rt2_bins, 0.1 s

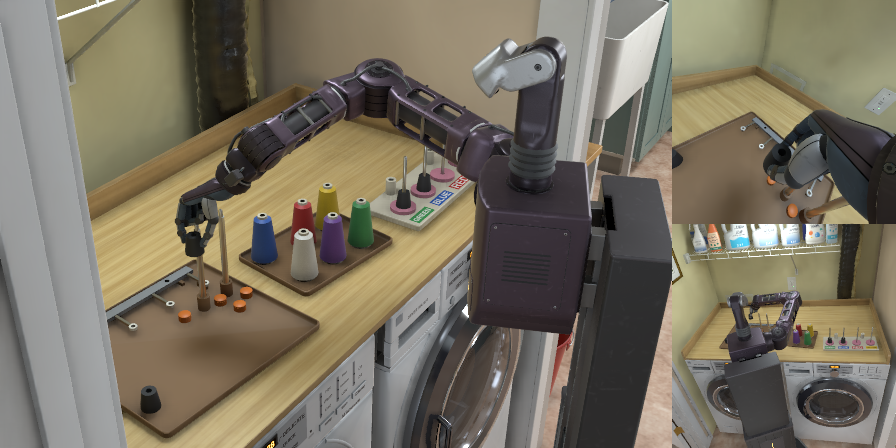R 604 -75 199, 8 37 -93, 98 -18 2, 13, tips 12 21 104, 12 56 105, 5 38 53, -8 34 48, -18 34 43. Base. Camera 107 1213 1054, 16 -84 -52, -98 -19 0

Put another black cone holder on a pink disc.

0 116 113 132 128 128 122 254 128 128 128 128 128 128 128 128 128 128 128 128 128 128 128 128 128 128
